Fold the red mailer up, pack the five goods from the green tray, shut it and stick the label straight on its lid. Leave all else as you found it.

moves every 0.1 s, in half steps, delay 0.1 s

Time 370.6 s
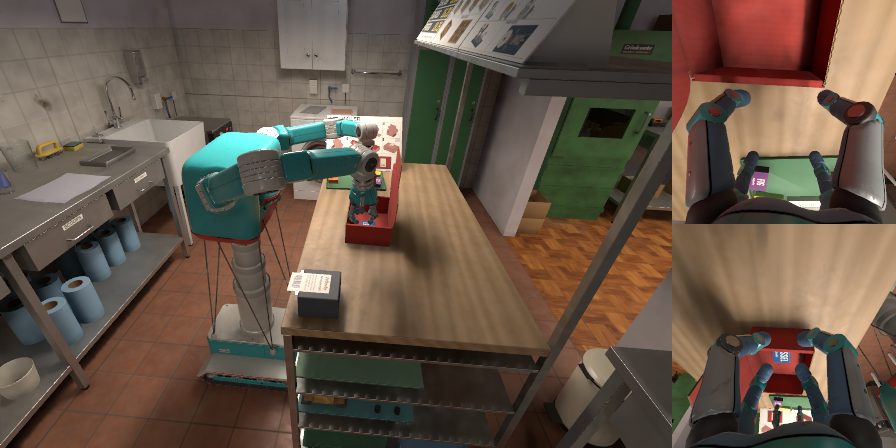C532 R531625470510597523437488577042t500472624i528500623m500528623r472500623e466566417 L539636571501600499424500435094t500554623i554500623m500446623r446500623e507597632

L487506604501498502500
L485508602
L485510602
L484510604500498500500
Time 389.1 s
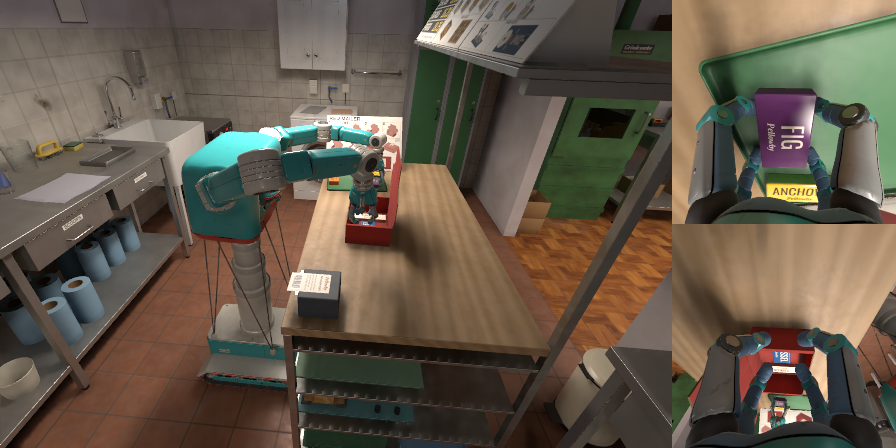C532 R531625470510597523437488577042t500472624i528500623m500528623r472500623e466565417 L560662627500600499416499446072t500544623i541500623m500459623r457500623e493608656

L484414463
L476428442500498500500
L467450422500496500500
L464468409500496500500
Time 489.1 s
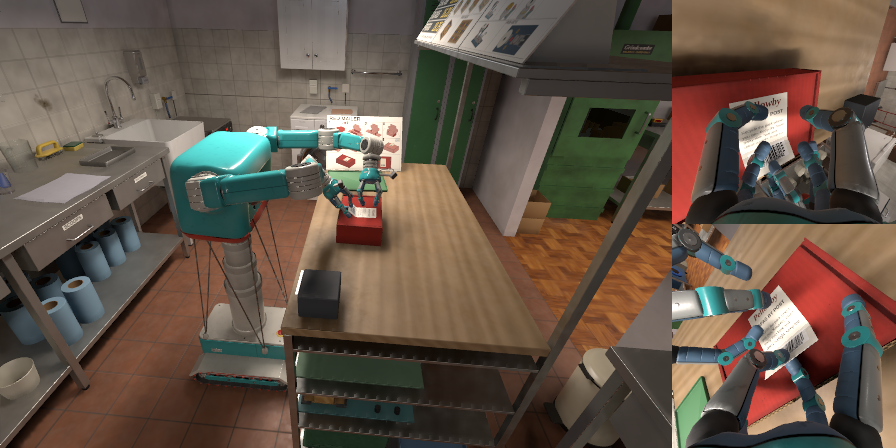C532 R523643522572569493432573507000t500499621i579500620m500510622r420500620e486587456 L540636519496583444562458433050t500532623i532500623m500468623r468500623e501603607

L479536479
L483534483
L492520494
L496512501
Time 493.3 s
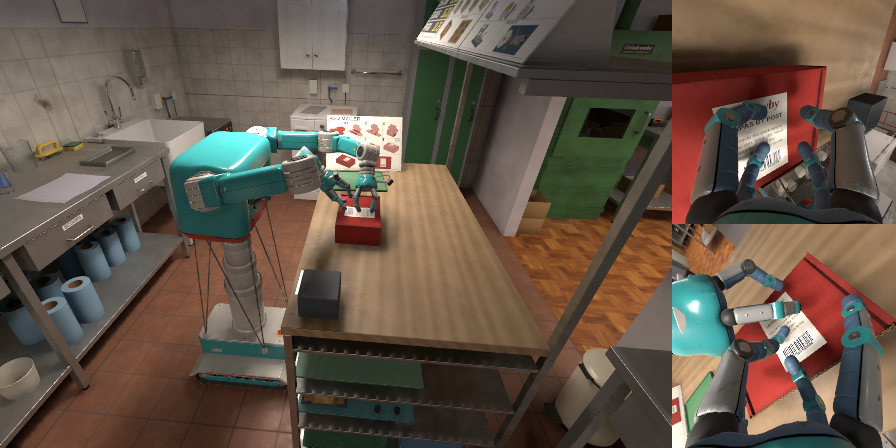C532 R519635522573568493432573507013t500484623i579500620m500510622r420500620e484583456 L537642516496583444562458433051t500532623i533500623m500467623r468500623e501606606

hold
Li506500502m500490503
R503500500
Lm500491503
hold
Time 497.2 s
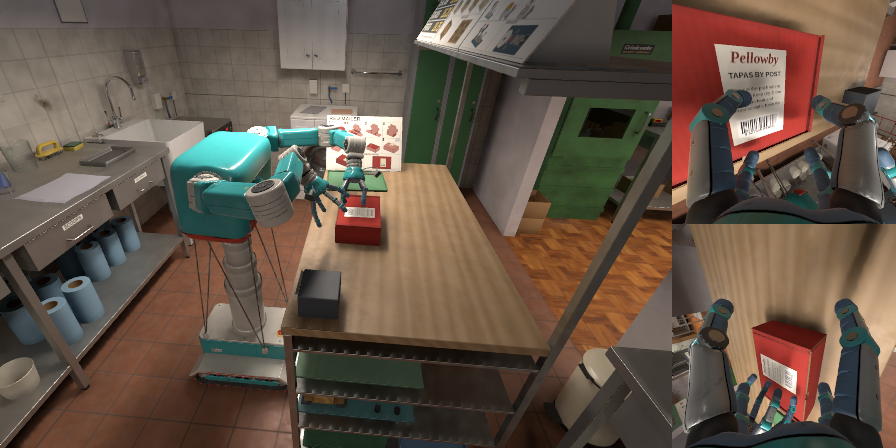C532 R507628487561579493453544577126t500427623i573500623m500572623r427500623e468586419 L525634522500582443567458439096t500550624i558500623m500441623r451500624e500601619

R498498507 L480488605497482500500t500513499i508500500m500495501r485500499
R485498537 L480494605498482501500t500506499
R472498572500500497500 L479494608496482501500i500500501
R471502589499500496500 L479494610496484501500
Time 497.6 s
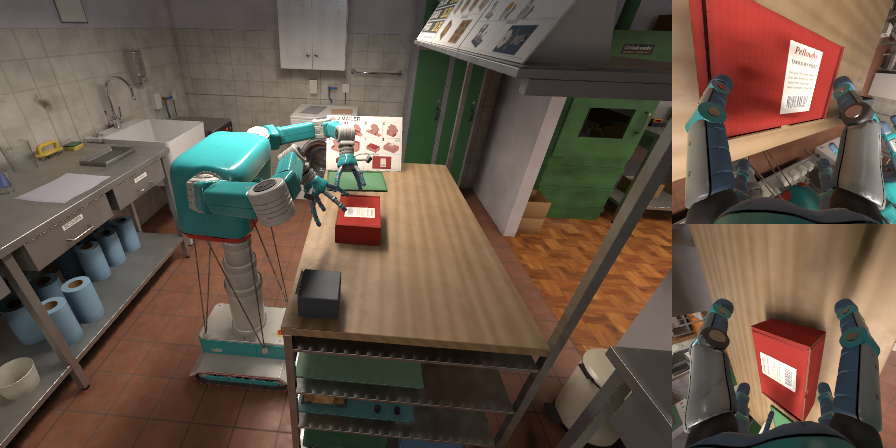C532 R506628491561579493453543577126t500427623i573500623m500572623r427500623e471585423 L522631544509581442574456450126t500572623i573500622m500427623r428500623e492600643

R475508588499500496500e544476600 L478496609497484500500
R487520583e532474599 L480494605497482500500
R498532584500500497500e531498594 L478494606497482500500
R508542580499500496500 L479498608498484501500
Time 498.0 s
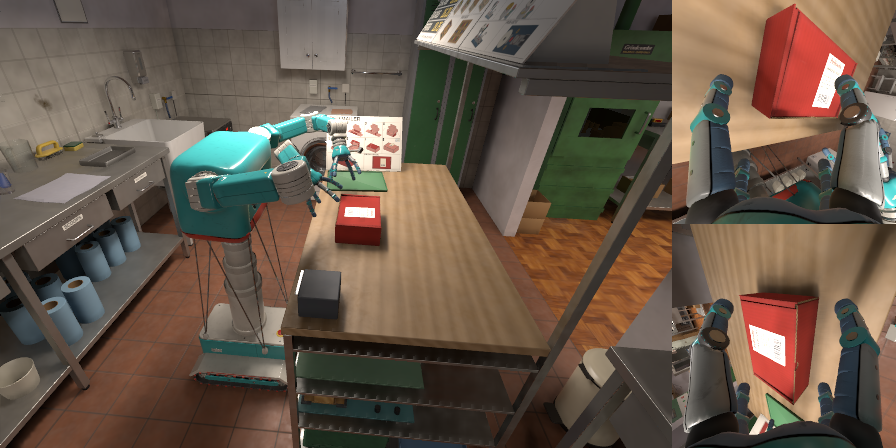C532 R501631510563577493454545577126t500427623i573500623m500572623r427500623e481581444 L518630569517579441580454462126t500573623i573500623m500427623r427500623e475598664

R514546575500500494500 L481502606498484501500
R516548573 L478504606497482500500
R515544569500500497500 L478506606497482500500
R508526543 L478510606497484500500
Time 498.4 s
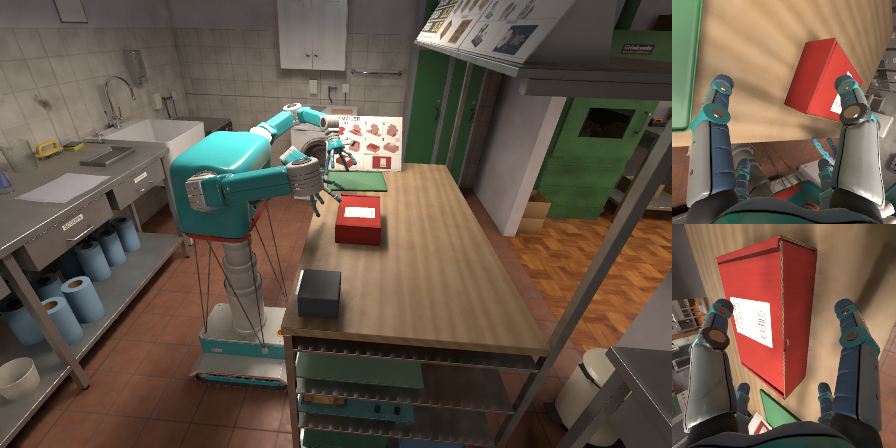C532 R505641527565575492456547577126t500427623i573500623m500572623r427500623e487587463 L514631593525578442585454474126t500573623i573500623m500427623r427500623e452591677

L477514605497482500500
L475518603499482498500
L477522605499482498500
L480524605497482500500e437466488
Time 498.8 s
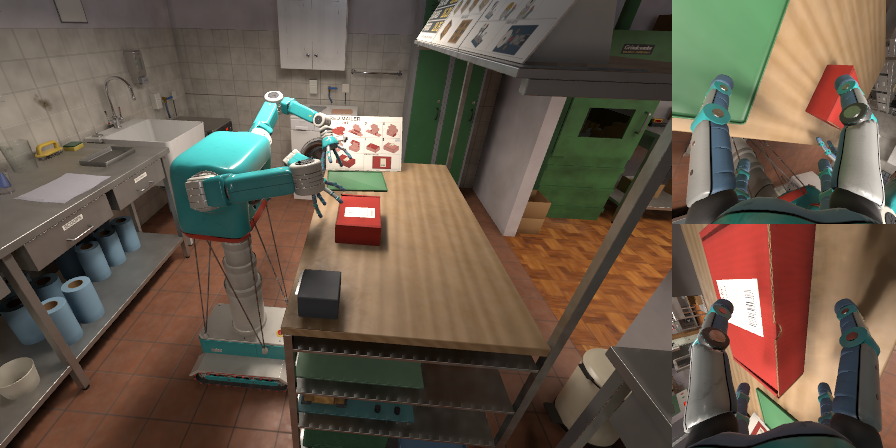C532 R506645533566574492456547577126t500427623i573500623m500572623r427500623e487590468 L509634616533576445587453487126t500573623i573500623m500427623r427500623e429579679

L478524603497482500500
L477524602497484500500
L475524603498484501500
L477524605498482501500
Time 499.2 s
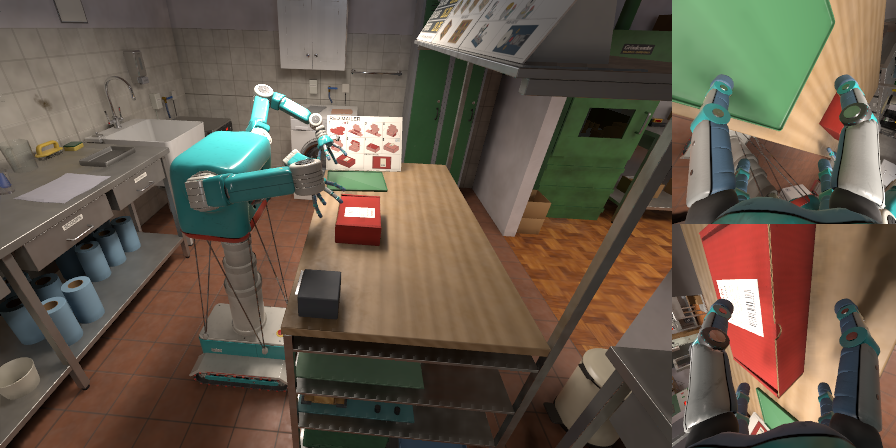C532 R506645533566575492456547577126t500427623i573500623m500572623r427500623e487590468 L505641642542575448588453502126t500573623i573500623m500427623r427500623e415572676

L480522596499484498500
L486514557499490498500
L494504518
hold
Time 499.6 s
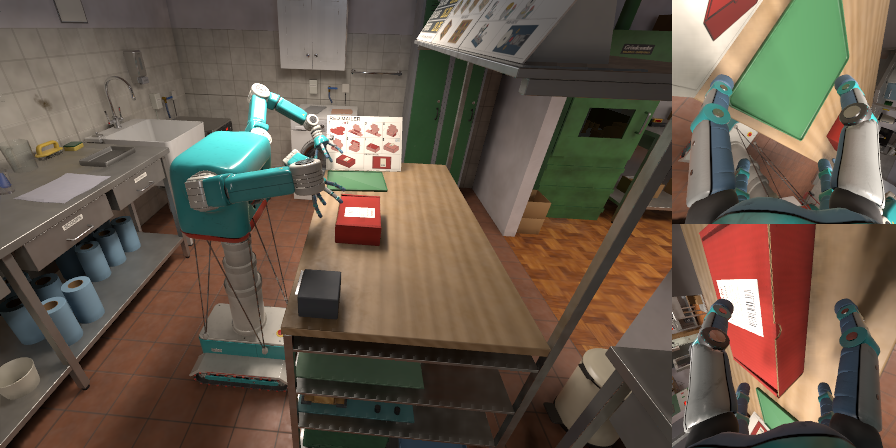C532 R506645533566575492456547576126t500427623i573500623m500572623r427500623e487590468 L502645658547574452587452511126t500573623i573500623m500427623r427500623e412572676

hold
hold
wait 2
R497496500
L499498498
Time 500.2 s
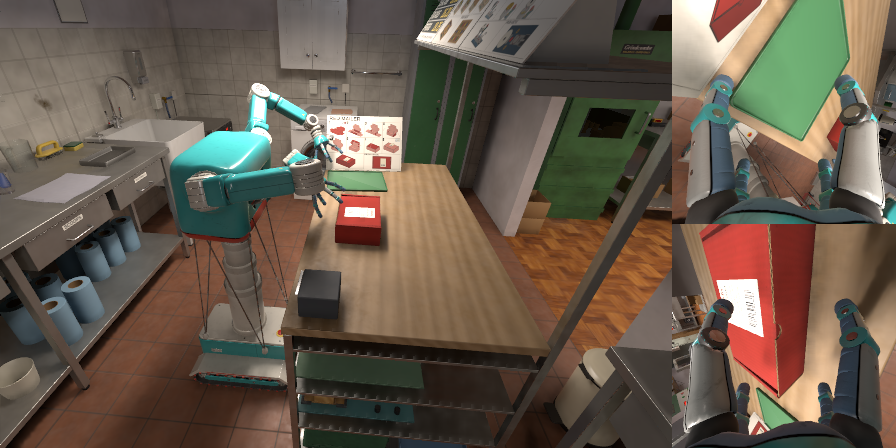C532 R506645533566575492456547577126t500427623i573500623m500572623r427500623e487590468 L502645658547574452587452511126t500573623i573500623m500427623r427500623e412572676

hold
hold
L500498500
B504500500
B514500500
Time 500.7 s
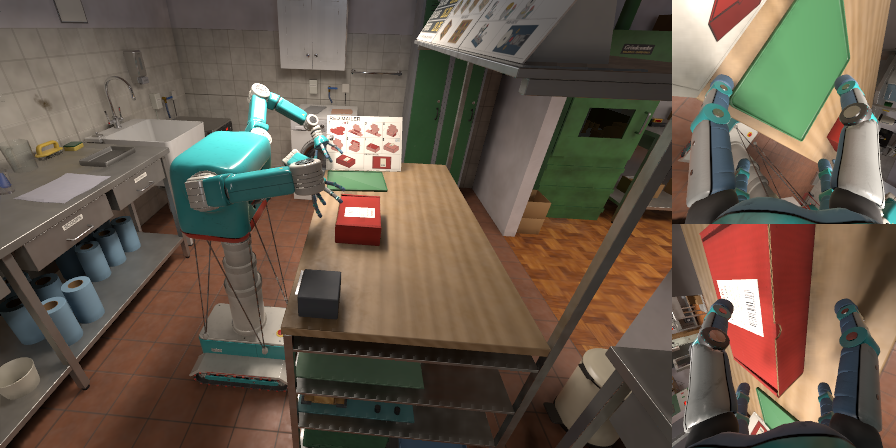C532 R506644533566575492456547577126t500427623i573500623m500572623r427500623e487589468 L502645658547574452587452511126t500573623i573500623m500427623r427500623e412572676

R503500500 B523500500
B522500500
B512500500
hold
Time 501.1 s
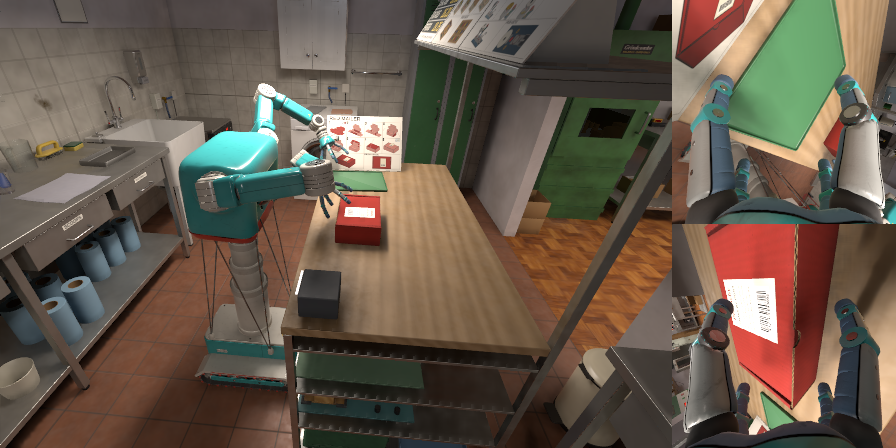C532 R514645532566575492456547577126t500427623i573500623m500572623r427500623e495589468 L511645657546574452587453511126t500573623i573500623m500427623r427500623e420572675

hold
hold
hold
hold
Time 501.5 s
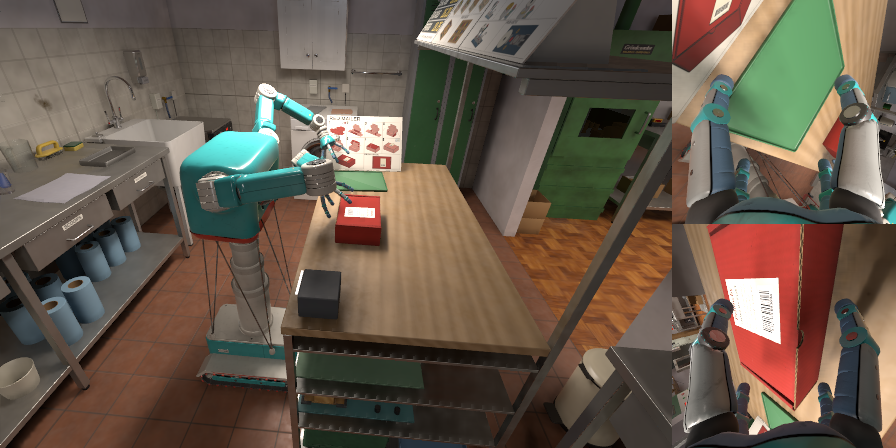C532 R514644532566575492456547577126t500427623i573500623m500572623r427500623e496589467 L511645658547574452587452511126t500573623i573500623m500427623r427500623e421572675

hold
R510506499500498500500 L504528486
R520514499 L509556474
R520514499500498500500 L506550479
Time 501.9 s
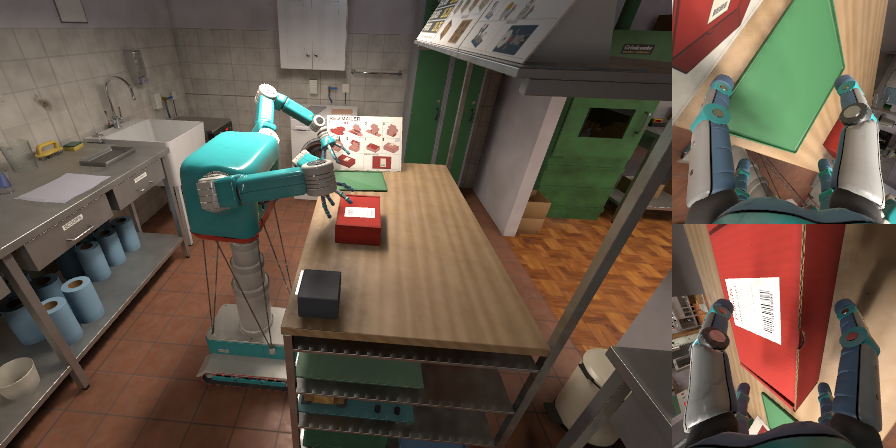C532 R515645532566574493456547576126t500427623i573500623m500572623r427500623e496590467 L511647656547574452587452512126t500573623i573500623m500427623r427500623e423573676

R513506500 L501530492
R509502498 L505512493
R513498497 L512502490
R517498496 L517498486
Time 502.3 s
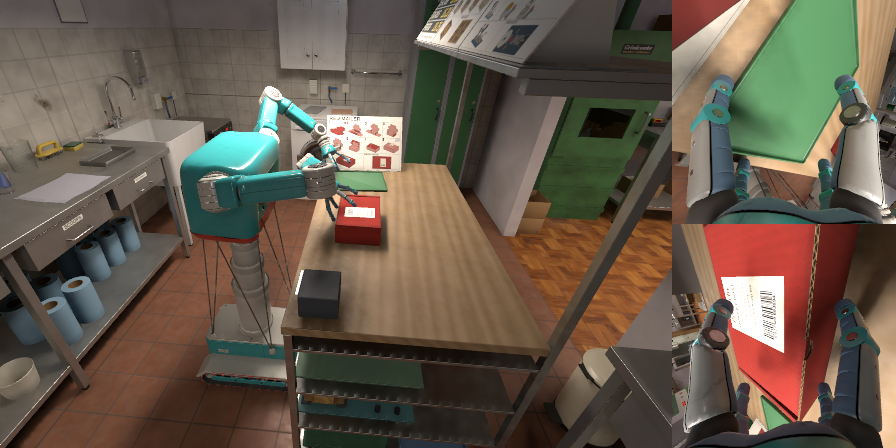C532 R519648531566575493455547576126t500427623i573500623m500572623r427500623e496591466 L512656653547574452587452512126t500573623i573500623m500427623r427500623e427576678

R518498493 L521496482i499500500
R521498490 L526498478
R525496489 L533498474500502500500i498500500
R534496487i499500501 L545496466
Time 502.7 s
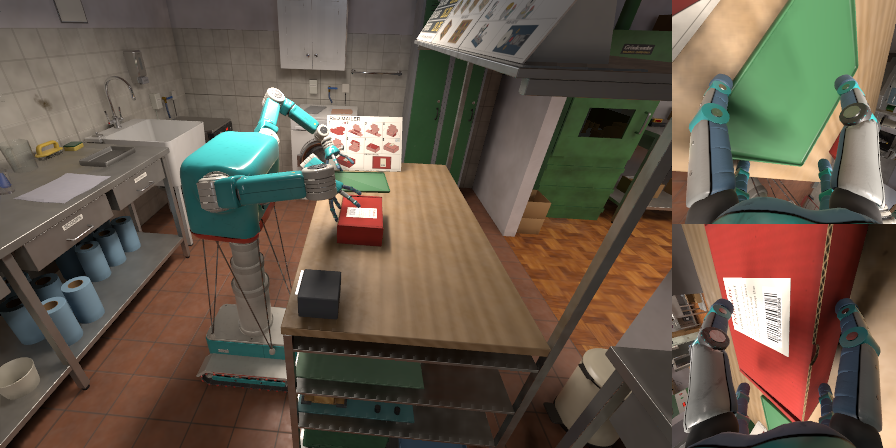C532 R523648530566575493455547576126t500427623i574500623m500574623r427500623e496592464 L517656649547574452587453512126t500573623i574500623m500427623r427500623e431577678

R541498483500498497500m500498501 L554496461i498500501
R545498479i498500501 L561498455i498500501
R548498479 L566498451500502500500
R551498480500500500500 L569496451
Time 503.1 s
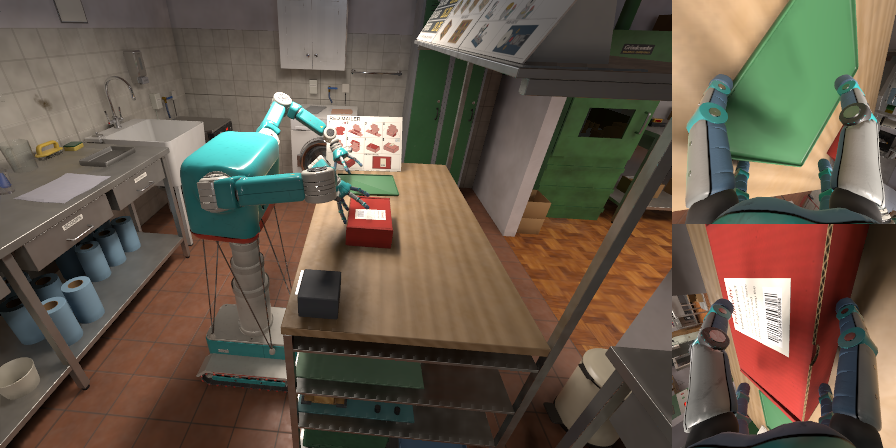C532 R531648526567574494455547575126t500427623i574500623m500574623r427500623e496592459 L528656641546574451588453511126t500573623i573500623m500426623r427500623e440583680

R550496478i498500501m500497501 L568496450i498500501
R550496478 L568496450500502497500m500502501
R550498478 L566498451i498500501
R550498478 L566498451500502500500e567526479
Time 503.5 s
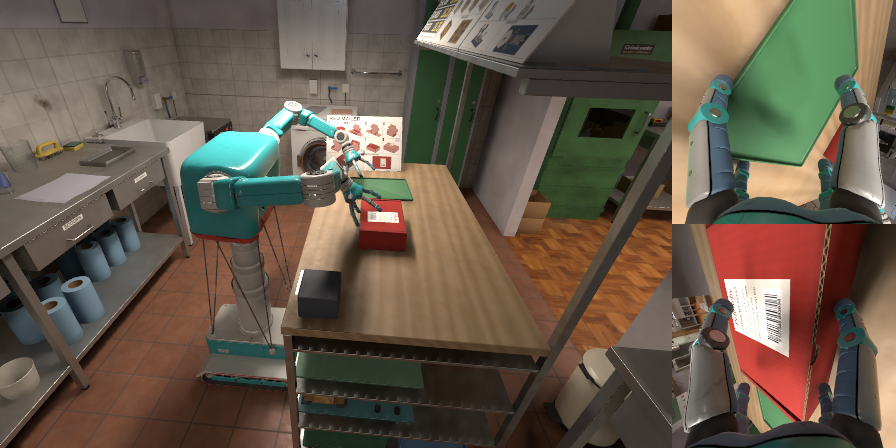C532 R542648522566574493455547575126t500427623i573500623m500573623r427500623e496593456 L544656630545574451588453509126t500573623i573500623m500426623r427500623e455593679

R550496478i498500500 L565498449i498500501
R548496479 L566496448
R548496479i498500500m500497501 L566498451m500502501
R548496479 L566498451502502499500i498500501
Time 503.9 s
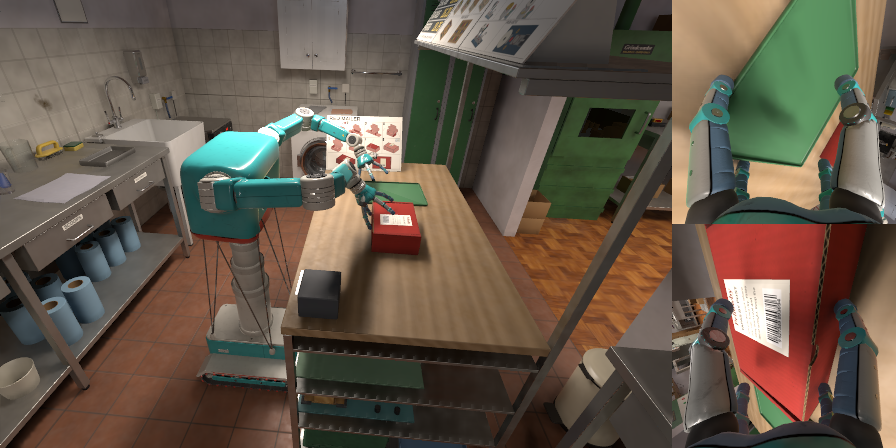C532 R554648517566574493455547575126t500427623i572500623m500573623r427500623e495594453 L558656618544574450588453508126t500573623i573500623m500427623r427500623e470599673

R548496479e500500500 L566498451m500503501
R548498479 L566498451499502498500
R548496479500498500500 L566496451
R548498479 L566496451
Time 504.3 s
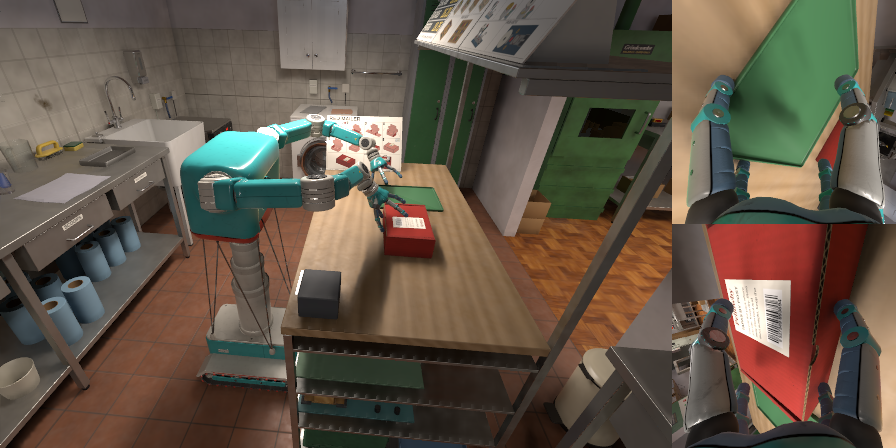C532 R565648512567574493455547575126t500427623i572500623m500572623r427500623e495595453 L573656607544574449588453506126t500573623i572500623m500427623r427500623e484604663

R547498478i499500501 L566496451502502499500
R542496482 L558498458
R535496486500500497500 L548498464i498500500
R526496488 L536496471
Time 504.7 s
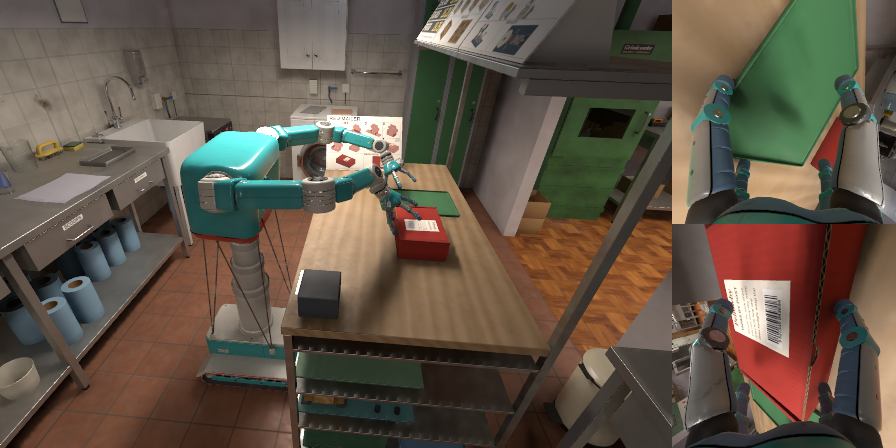C532 R575648508566575494454547575126t500427623i572500623m500572623r427500623e496597455 L588656597543574449588453505126t500573623i572500624m500428623r427500623e497608649

R519496491m500499501 L524496479
R509498495i499500500 L512496490i499500500
R502498499 L503496497
hold
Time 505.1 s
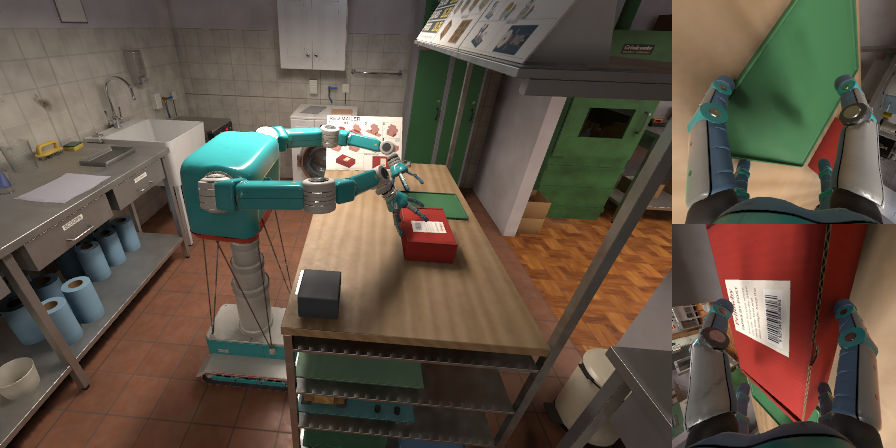C532 R580648506567574494454547575126t500427623i572500623m500573623r427500623e496598456 L594656592543574449588453505126t500573623i572500623m500428623r427500623e501610641

hold
R472484498 L483476517t500495500m500501500r505500500
R441470493i500500501 L463452537t500487500m500499500r512500500
R421458481500500500500i501500500m500500499e482460442 L447436551497496500500m500499500r512500500
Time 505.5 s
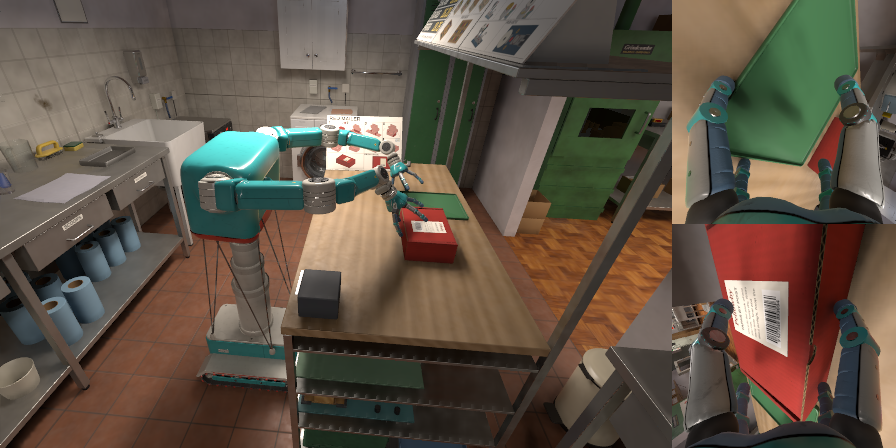C532 R578647505567574494454547575126t500427623i572500623m500572624r427500623e496597454 L593654593543574449588453505126t500572623i572500623m500429624r428500623e500608643

R415458465500500503500m500501499 L440432559496492501500t500490500r511500500
R420466445500500506500 L440434565496488501500t500493500r511500500
R429472430501500507500 L440436565493484501500t500495500r512500500
R432476421501500510500 L438436566493482501500t500496500r511500500
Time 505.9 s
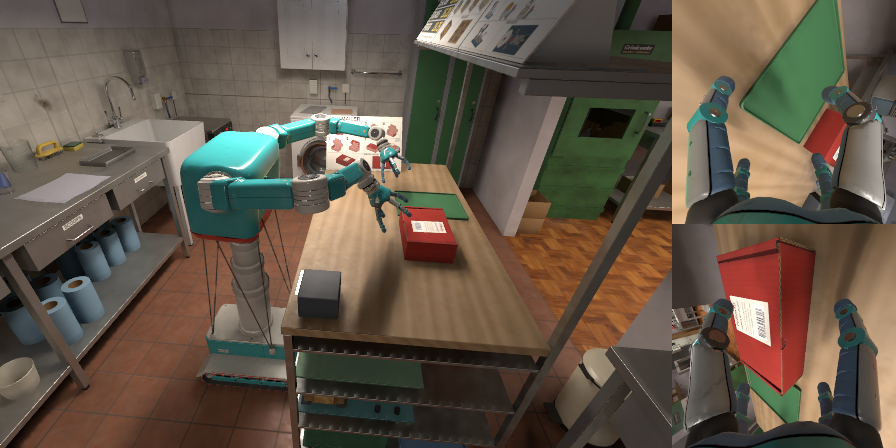C532 R560639498566575494453547575126t500427623i573500623m500572623r427500623e490589439 L581640606546573450587453512117t500558623i571500623m500427623r443500623e488599659

R435478419501500510500 L440436568494484502500t500497500r511500500
R437478417501500510500 L440436568494484502500t500497500r512500500
R437478417501500510500e433478426 L438436566493482501500t500497500r512500500
R437476417499500508500e427478431 L438436566493482501500t500496500r512500500
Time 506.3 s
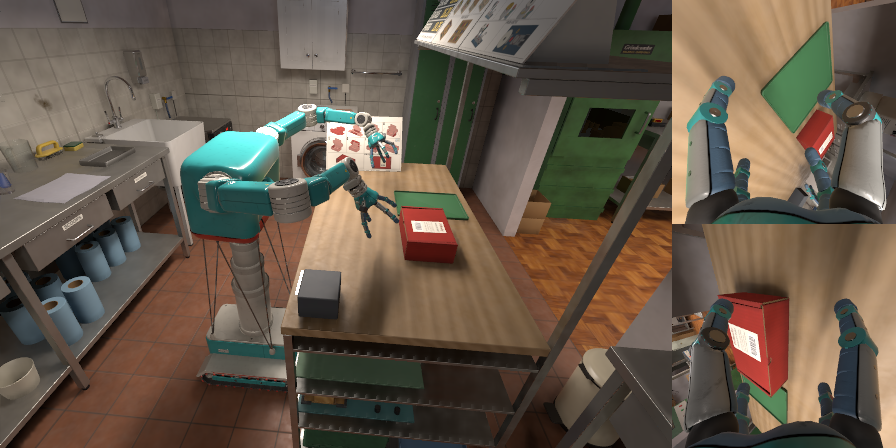C532 R546634480561579495450543576126t500427623i573500623m500572623r427500623e478585420 L568627622552571453585454526113t500553623i571500623m500427623r456500623e472591671

R436476420499500508500e423482435 L440436568494484500500t500496500r505500500
R438478419501500510500e416484440 L441438569494484500500t500496500r505500500
R437478417502500509500 L444440572494484502500t500497500
R437478417501500507500 L445442574494484502500t500497500
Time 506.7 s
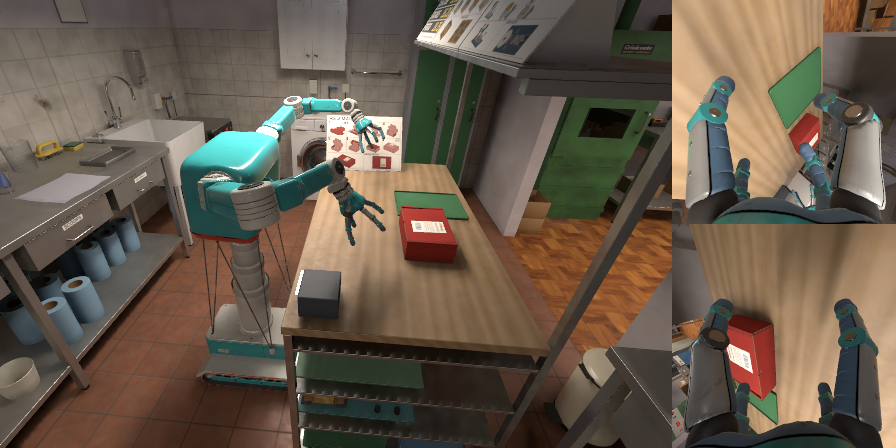C532 R530629460554584495447539576126t500427623i573500623m500572623r427500623e455580403 L554612639559569458580456541107t500548623i571500623m500427623r466500623e450583678

R438478419499500508500 L446444578493482501500t500497500
R438478419499500508500 L450450583493482501500t500497500
R438478419501500510500 L454454587494484502500t500497500
R437478417501500510500 L456456590494484502500
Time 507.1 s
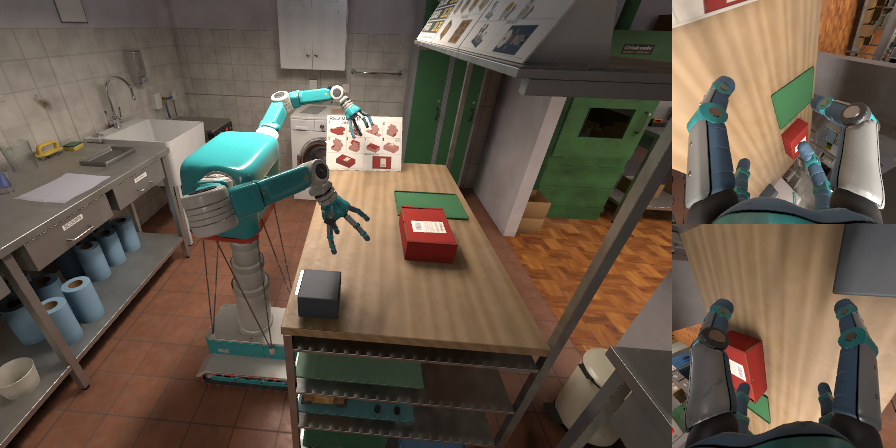C532 R518625444550586496445536576126t500427623i573500623m500572623r427500623e439579396 L544602654563568462575459552104t500545623i571500623m500427623r468500623e439580679

R437478417499500508500 L458460592494482500500t500498500
R438478419499500508500 L460464595494482500500t500498500
R443480425501500507500 L463466598494482502500e486504502
R465488453501500504500 L469468598494482502500t500505500i491500503m500509503r509500498
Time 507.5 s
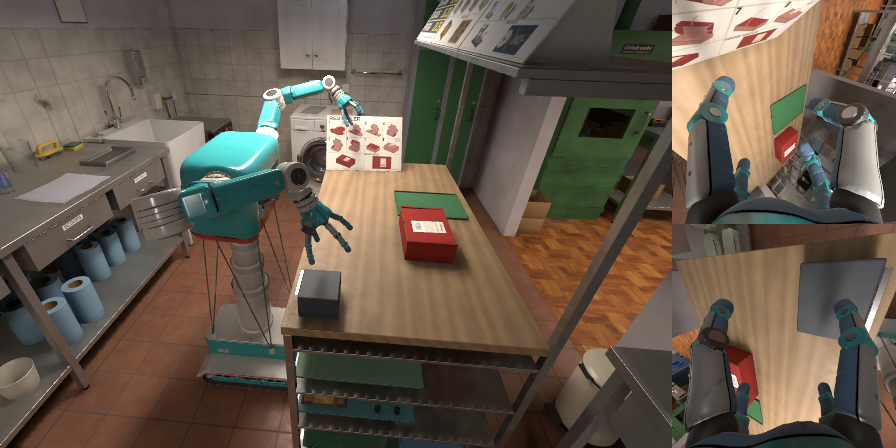C532 R503621426544590496443532576126t500427623i573500623m500572623r427500623e417579393 L535593675567567468568462563102t500543623i571500623m500427623r468500623e431577679

L470472597494482500500t500508500i497500500m500503500r501500500
R500498500 L474478602496482501500t500499500i489500499m500510499r499500500
L484484601494482502500t500495500m500507498
L513508589493484501500i491500499m500508499
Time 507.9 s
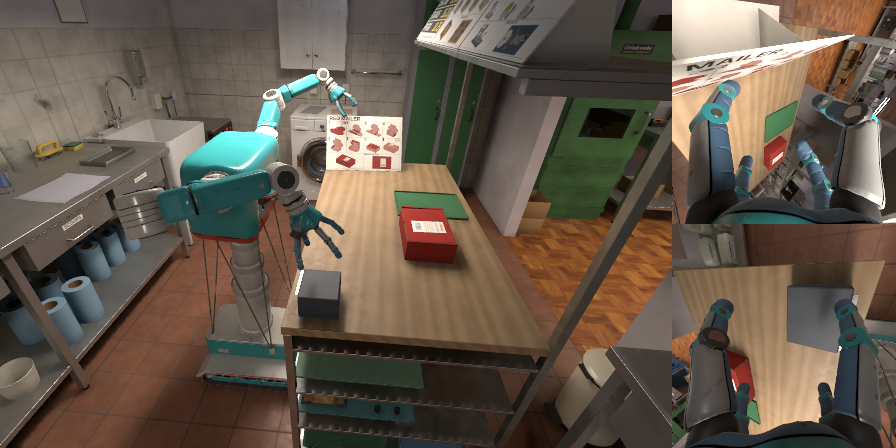C532 R499620420543590497442530576126t500427623i573500623m500572623r427500623e410580394 L528587698571566474559466574100t500547623i565500624m500434625r471500623e432578679

R500498500 L537530574496484501500t500496500i489500500m500510499
L531526542498488501500t500493500i488500500m500511500
Lt500490500i488500500m500511500
L497496503t500495500i488500500m500512500
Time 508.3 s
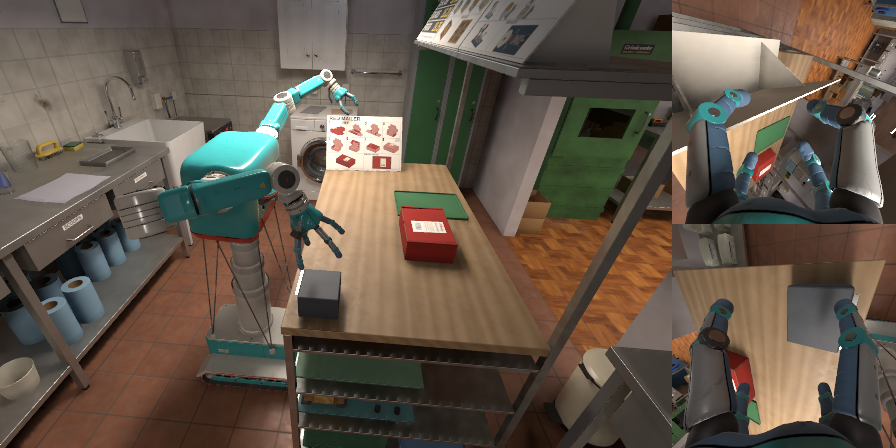C532 R499620420542590496442530576126t500427623i573500623m500572623r427500623e410580394 L534591713572566479551470581081t500540623i552500623m500446623r469500623e444581679

Lt500495500i488500500m500512500
Lt500498500i488500500m500512500
Li490500500m500512500
Li495500500m500505500
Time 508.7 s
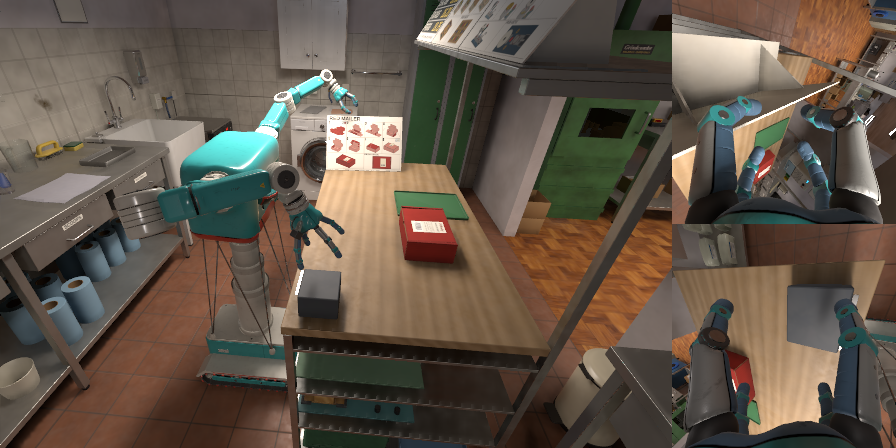C532 R499620420543590496442530576126t500427623i573500623m500572623r427500623e410579394 L534591714573566480550469581060t500532623i539500623m500459623r468500623e444581679

L497496500i496500500m500505500
L498494501m500504500
hold
hold
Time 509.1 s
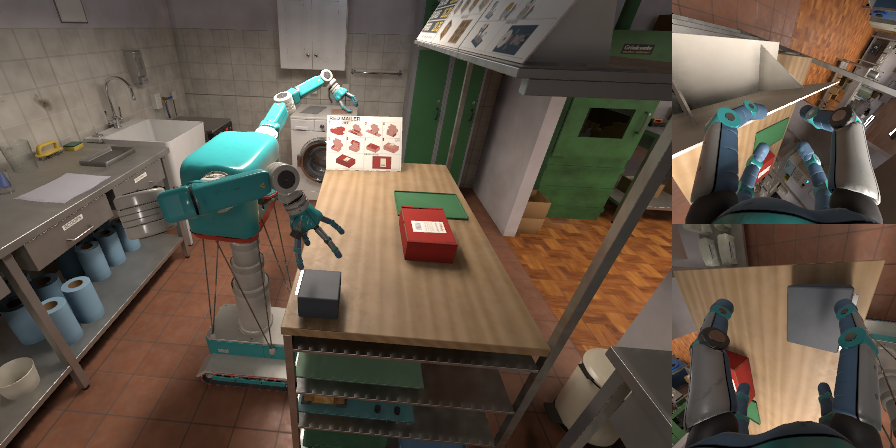C532 R499620420543590496442530576126t500427623i573500623m500572623r427500623e410579394 L533591714573566480550469581053t500532623i533500623m500466623r468500623e444581679

hold
L528524492
L558546484
L564552482
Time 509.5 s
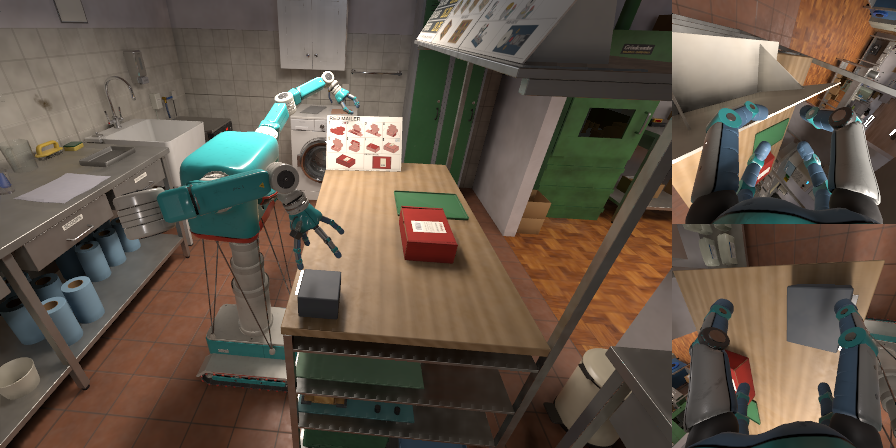C532 R499620420543590496442530576126t500427623i573500623m500572623r427500623e410579394 L537594712573566480550469581050t500532623i532500623m500468623r468500623e445581679

L552544487
L535528491
L522516495
L510508496
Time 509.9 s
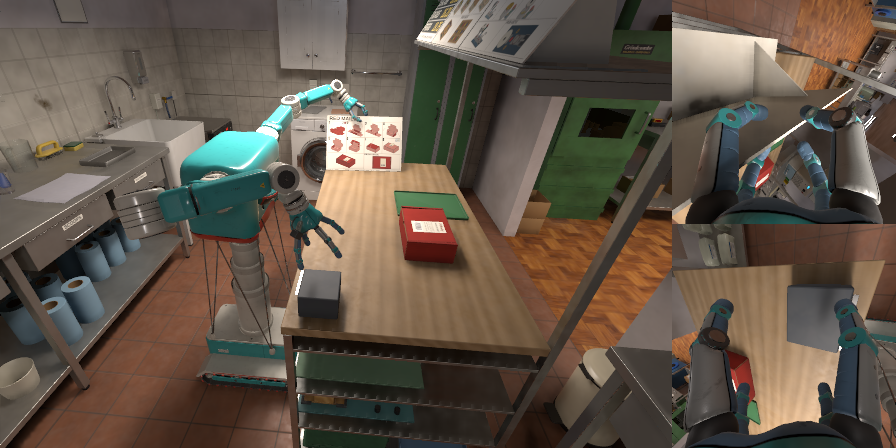C532 R499620420543590496442530576126t500427623i573500623m500572623r427500623e410579394 L548603710573566480550470581050t500532623i532500623m500468623r468500623e453584678

L502500499
hold
hold
Lt500495500i496500500m500505500r504500500
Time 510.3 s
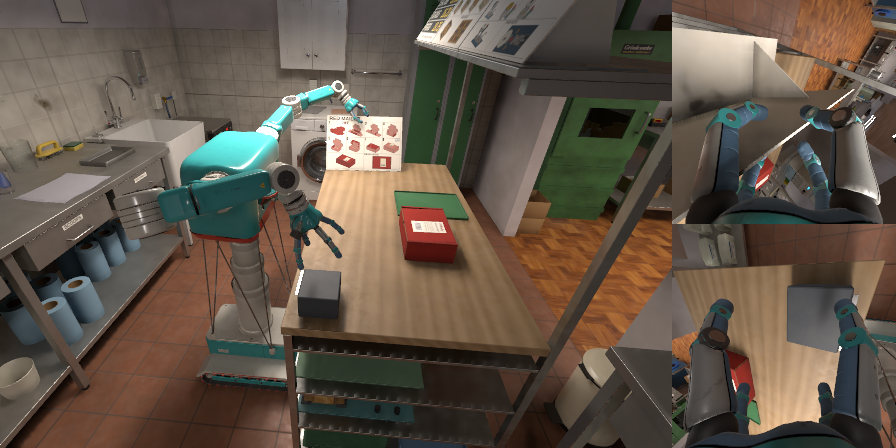C532 R499620420543590496442530576126t500427623i573500623m500572623r427500623e410579394 L549604709573566480550469581050t500532623i532500623m500468623r468500623e453585678

Li495500500r505500500
Lt500495500i495500500m500506500r505500500
Lt500495500i495500500m500506500r505500500
Lt500495500i495500500m500506500r505500500
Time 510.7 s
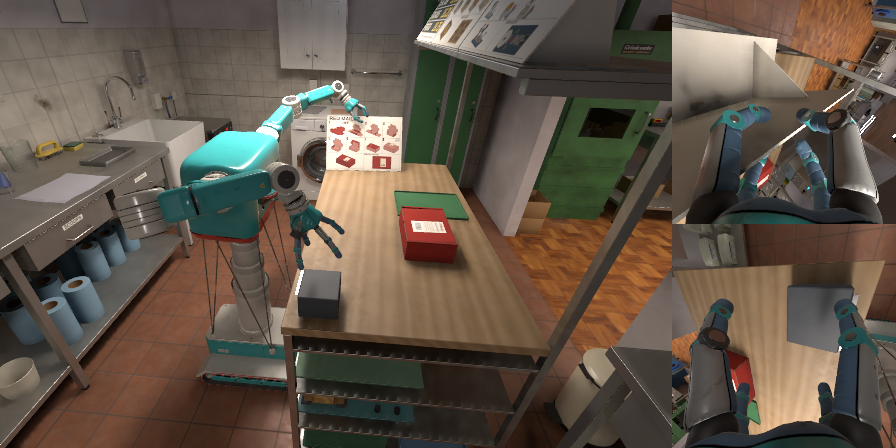C532 R499620420543590496442530576126t500427623i573500623m500572623r427500623e410579394 L549604709573566480550469581040t500527623i527500623m500473623r473500623e453585678

Lt500495500i495500500m500506500r505500500
Lt500495500i495500500m500506500r505500500
Lt500495500i495500500m500506500r505500500
Lt500495500i495500500m500506500r505500500
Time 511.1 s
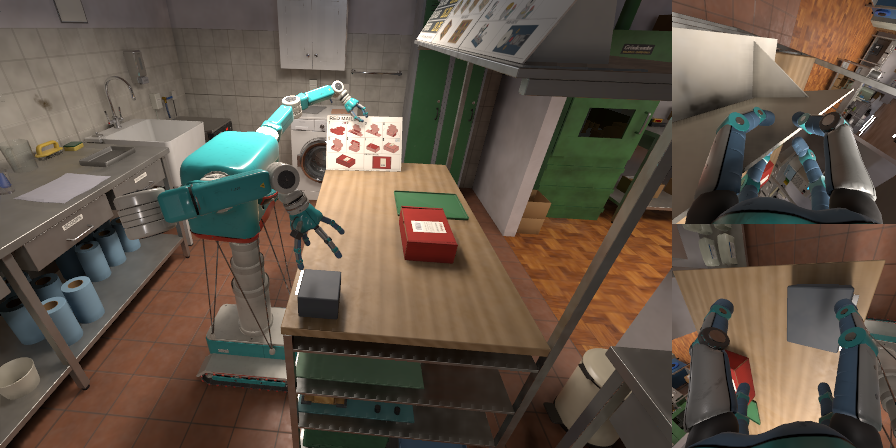C532 R499620420543590496442530576126t500427623i573500623m500572623r427500623e410579394 L549604709573566480550469581027t500521623i522500623m500480624r478500623e453585678

Lt500495500i495500500m500506500r505500500
Lt500495500i494500500m500506500r505500500
Lt500495500i494500500m500506500r505500500
Lt500500499i494500500m500506500r506500500
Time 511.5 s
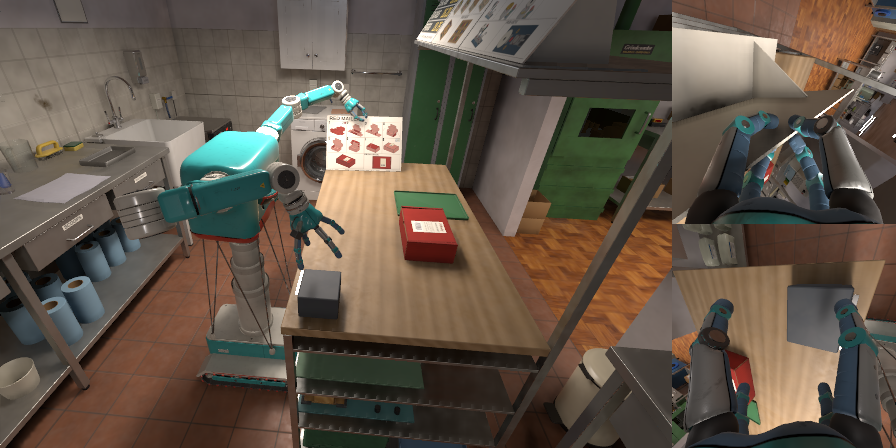C532 R499620420543590496442530576126t500427623i573500623m500572623r427500623e410579394 L549604709573566480550469581016t500515624i516500624m500486624r484500623e453585678

Li494500500m500507500r506500500
Lt500501499i494500499m500502499r506500499
Li494500500r506500500
Li499500499r506500499
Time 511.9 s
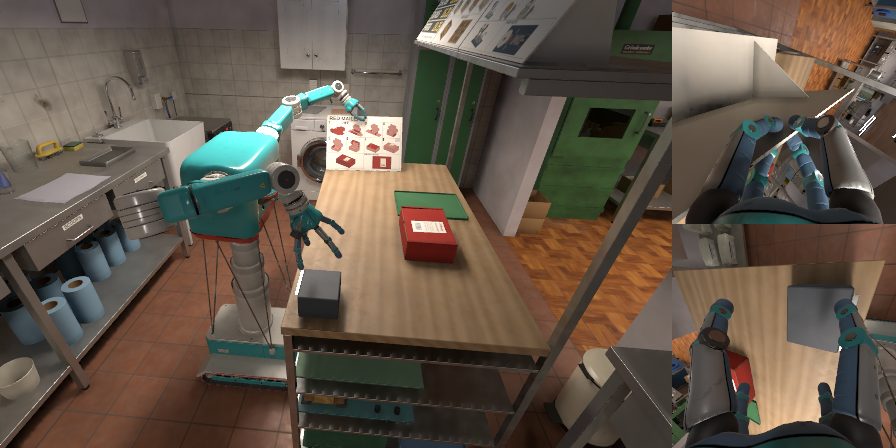C532 R499620420543590496442530576126t500427623i573500623m500572623r427500623e410579394 L549604709573566480550470581013t500516623i511500624m500490624r490500623e453585678

Lr505500500
Li496500498m500503499r502500499
Lt500490495i481500490m500517490r514500491
Lt500480489i469500478m500529479r526500479
Lt500476483i464500468m500534469r533500469
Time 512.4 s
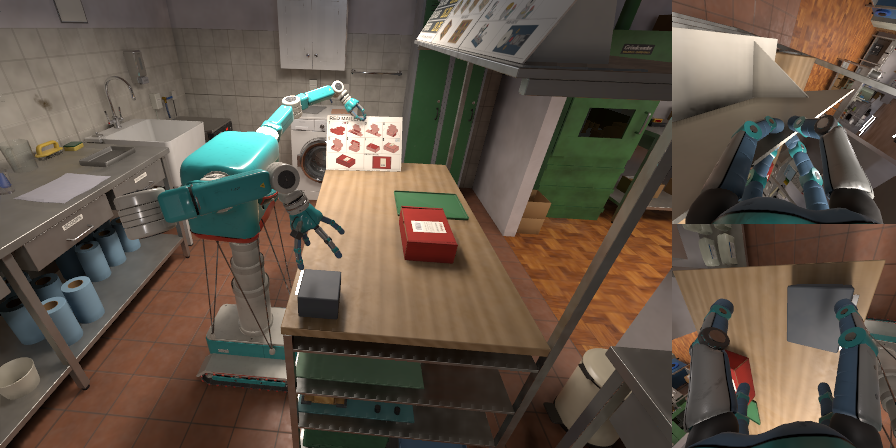C532 R499620420543590496442530576126t500427623i573500623m500572623r427500623e410579394 L549604709573566480550470581009t500514622i509500623m500491623r494500623e453585678

Lt500478485r532500471
Li465500469m500534469
Lm500534470
hold
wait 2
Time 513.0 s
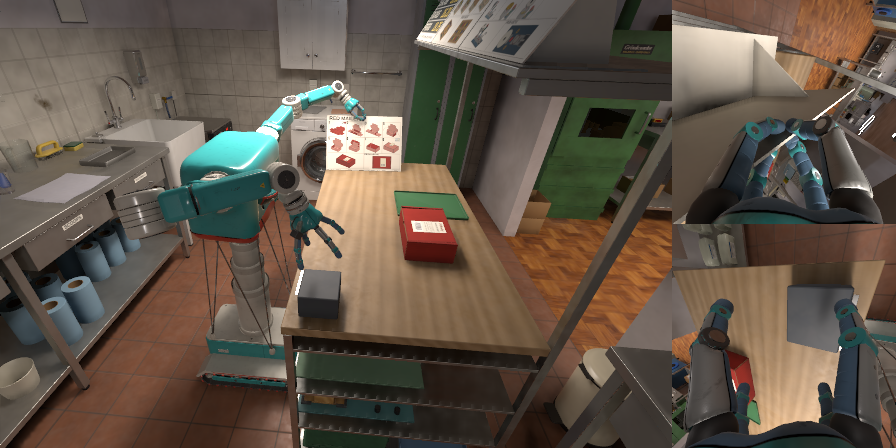C532 R499620420543590496442530576126t500427623i573500623m500572623r427500623e410579394 L549604709573565479550470581007t500512621i508500623m500491623r495500622e454585678

hold
L500500503
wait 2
L500498500
hold
L500496497
L500488479t500480486i465499469r532499471
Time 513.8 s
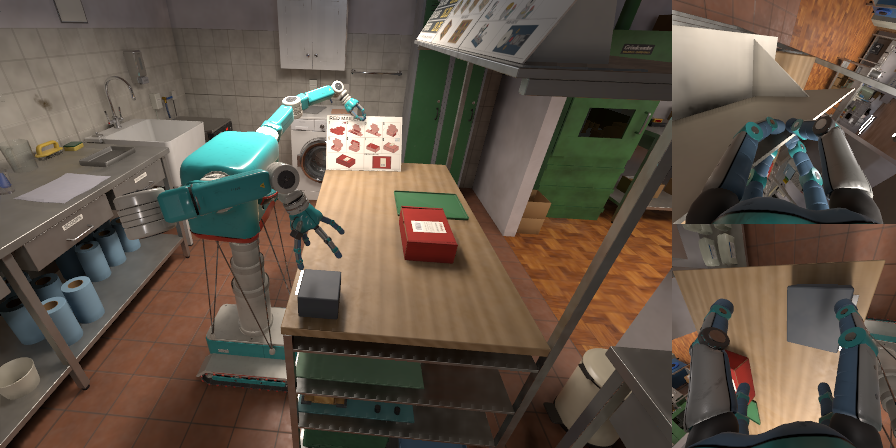C532 R499620420543590496442530576126t500427623i573500623m500572623r427500623e410579394 L549604709573565479550470581007t500512621i508500623m500491623r495500622e454585678

L499480459i465499469r532499471
L498476449i466499470m501534469r531499471
L498476449i466499470r531499471
L499478450t500487491i472498478m501527478r526498479
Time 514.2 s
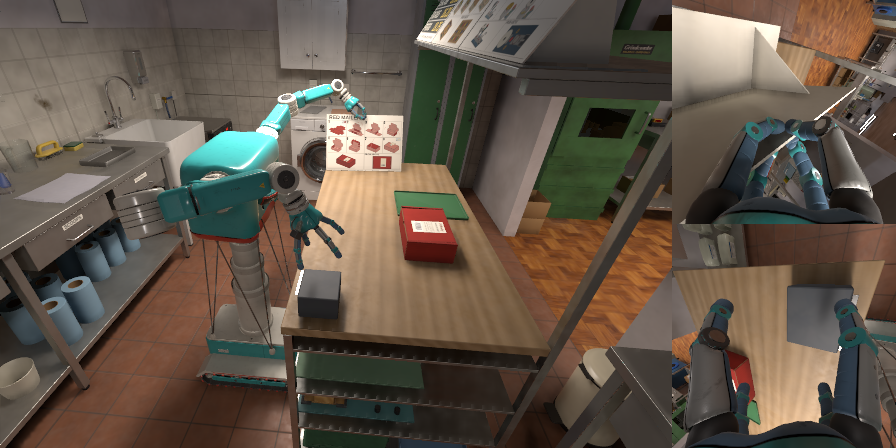C532 R499620420543590496442530576126t500427623i573500623m500572623r427500623e410579394 L548600700573566479550470581004t500511621i508500623m500493622r495500622e448583678

L498476452t500488492i472498479m501526479r525498480
L497464460t500486491i469498475m501529476r528498476
L498454473t500484490i466498471m501532472r531498473
L498448486t500483489i465498468m501533470r532498471
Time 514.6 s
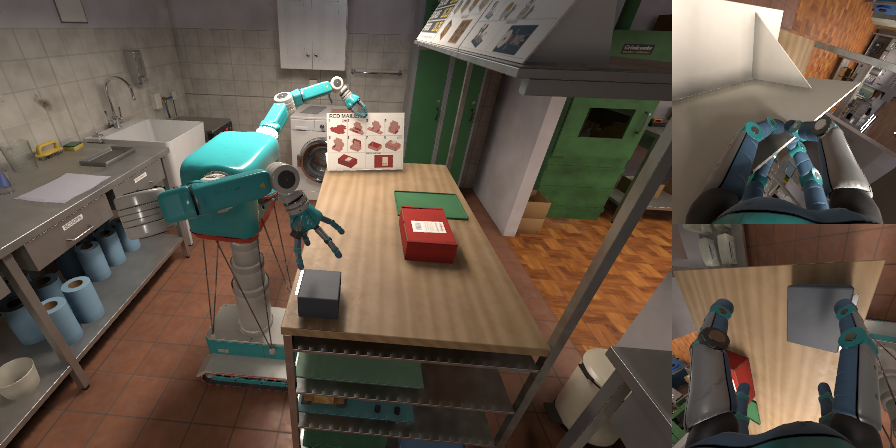C532 R499620420543590496442530576126t500427623i573500623m500572623r427500623e410580394 L548594691573566480550469581004t500510620i508500623m500493622r495500622e444581679

L497446497i465498469m501533470r532498471
L497464500i466498470m501533470r532498471
Li466498470m501533470r532498471
Lt500484489i466498469m501533470r532498470
